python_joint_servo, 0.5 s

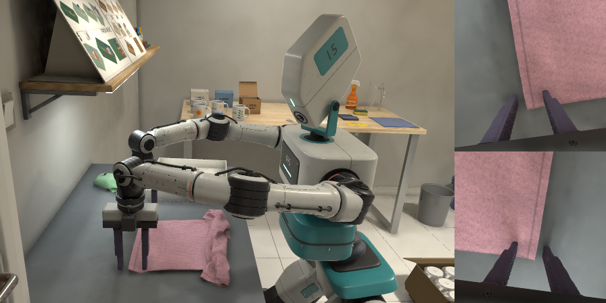R joints 100 0 -100 46 104 -90 -44, 582 -25 14, 0 0 -100, 100 -1 0, 50. L joints 106 25 -109 63 108 -86 -56, 585 199 15, 0 0 -100, -100 1 0, 50. Torso joints 194. Base. Camera 451 1064 632, -10 -94 -33, -99 9 5
right.servo_j([1.742, 0.003, -1.737, 0.798, 1.809, -1.577, -0.776])
right.gripper.move(0.050)
left.servo_j([1.842, 0.441, -1.902, 1.107, 1.888, -1.494, -0.971])
left.gripper.move(0.050)
torso.move(0.194)
base.move(0.000, 0.000, 0.000)

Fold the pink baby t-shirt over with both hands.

right.servo_j([1.741, 0.008, -1.738, 0.812, 1.805, -1.568, -0.769])
right.gripper.move(0.044)
left.servo_j([1.841, 0.441, -1.903, 1.107, 1.887, -1.493, -0.971])
left.gripper.move(0.047)
